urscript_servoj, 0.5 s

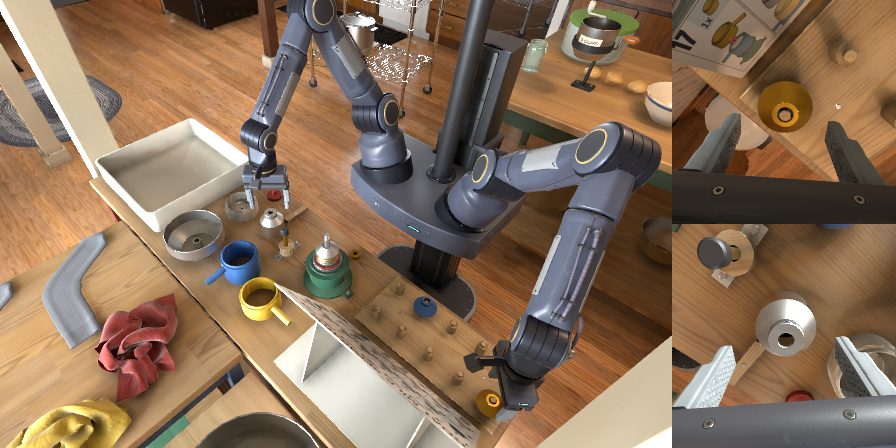R joints -5 26 -12 109 -21 45 -36, 429 -259 892, 0 0 -100, 71 -71 0, 86. L joints 37 32 8 90 -27 51 -65, 438 463 859, 0 0 -100, -77 -64 0, 72. Torso joints 494. Base. Camera 883 454 1670, -49 -49 -72, -70 71 0
servoj([-0.0806, 0.4530, -0.2030, 1.9025, -0.3724, 0.7896, -0.6228]) # right
rq_move(56) # right
servoj([0.6479, 0.5522, 0.1332, 1.5694, -0.4750, 0.8952, -1.1391]) # left
rq_move(88) # left
set_torso([0.494])
set_base([0.000, 0.000, 0.0000])

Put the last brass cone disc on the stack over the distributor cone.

servoj([0.6422, 0.5511, 0.1311, 1.5755, -0.4791, 0.8897, -1.1294]) # left
